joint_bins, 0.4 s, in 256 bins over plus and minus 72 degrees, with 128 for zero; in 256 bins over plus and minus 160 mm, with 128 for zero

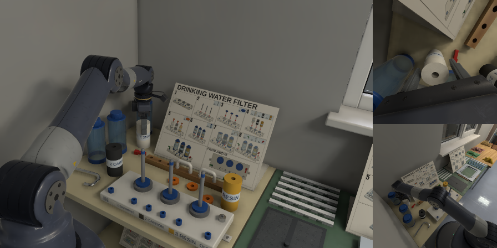R joints -17 72 30 0 78 67, 690 195 88, -1 0 -100, -76 -65 1, 74. Torso joints 465. Base. Camera -217 -490 686, 79 42 -45, 50 -87 6

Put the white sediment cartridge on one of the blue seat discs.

128 129 128 128 127 128 173 128 128 128 128
